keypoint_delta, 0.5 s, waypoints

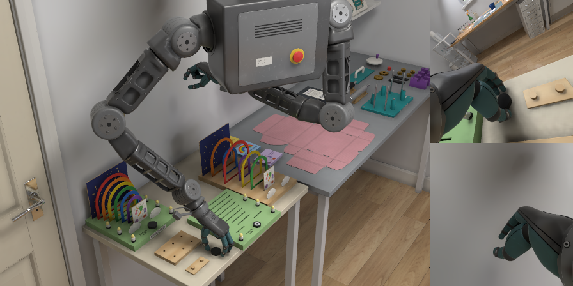R -119 841 1910, -74 61 27, -44 -75 49, 11, tips 15 29 124, 15 65 126, 6 44 74, -10 40 66. L -29 1230 1420, 0 100 0, -92 0 38, 41, tips 15 -17 125, 24 -74 125, 6 -74 125, -10 -40 66. Base. Camera 1244, -1 50 87, 100 3 0

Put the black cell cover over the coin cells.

R500500500502503498498496502t500500500i500500500m500500500r500500499 L500501500523500490477499509t501492500i500509500m500508500r500500500 B500500500
